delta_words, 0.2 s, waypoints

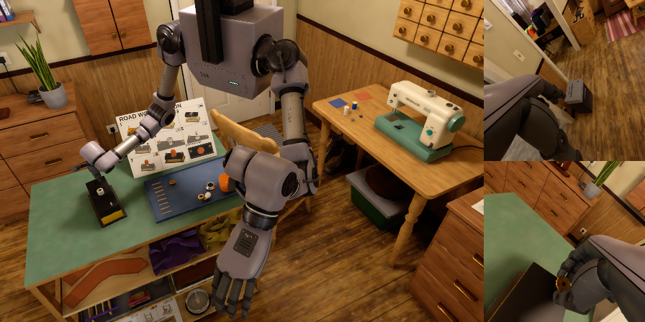R -689 952 1047, -1 100 -1, -57 1 82, 18, tips 14 30 124, 22 63 125, 5 63 125, -12 42 56, -28 40 50. L -38 579 328, 0 100 0, 57 0 82, 96, tips 15 12 123, 26 -105 124, 5 -106 125, -16 -106 122, -40 -102 103. Base. Camera 1050, -3 65 76, 100 5 0

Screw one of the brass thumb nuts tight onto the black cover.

R away 1 tipaway 1 cw 15 tipright 1 close 14t505521493i499491497m500490496r500500500l500500500 L right 0 tipaway 0 B500500500
